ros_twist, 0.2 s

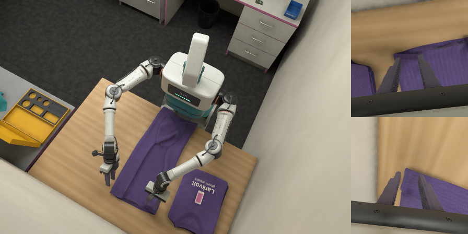R 725 -146 881, 46 18 -87, -88 -5 -48, 42. L 725 124 860, 44 -3 -90, 0 -100 3, 39. Base. Camera 865 214 2456, -39 -13 -91, -47 88 8

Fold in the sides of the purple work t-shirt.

right_twist: {linear: {x: 0.009, y: 0.000, z: -0.003}, angular: {x: 0.44, y: 0.13, z: -0.53}}
right_gripper: {position: 0.042}
left_twist: {linear: {x: -0.003, y: -0.042, z: -0.023}, angular: {x: -0.06, y: 0.05, z: 0.00}}
left_gripper: {position: 0.039}
cmd_vel: {linear: {x: 0.000, y: 0.000}, angular: {z: 0.00}}
